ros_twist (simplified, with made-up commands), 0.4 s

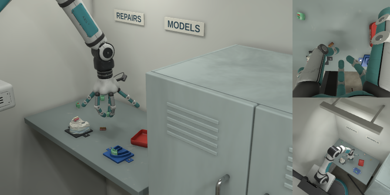R 539 -115 96, 2 -1 -100, -82 -57 0, 30, tips 0 -23 146, 112 -37 129, 14 19 146, -14 19 147, -112 -37 130. Base. Camera -341 -1144 695, 68 63 -37, 67 -74 -2

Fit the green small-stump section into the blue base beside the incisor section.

twist: {linear: {x: 0.167, y: 0.218, z: -0.035}, angular: {x: -0.07, y: -0.05, z: 0.93}}
gripper: {position: 0.031}
thumb: {thumb_x: 0.000, thumb_y: 0.000, thumb_z: 0.000}
index: {index_x: 0.000, index_y: 0.000, index_z: 0.000}
middle: {middle_x: 0.000, middle_y: 0.000, middle_z: 0.000}
ring: {ring_x: 0.000, ring_y: 0.000, ring_z: 0.000}
little: {little_x: 0.000, little_y: 0.000, little_z: 0.000}
cmd_vel: {linear: {x: 0.000, y: 0.000}, angular: {z: 0.000}}
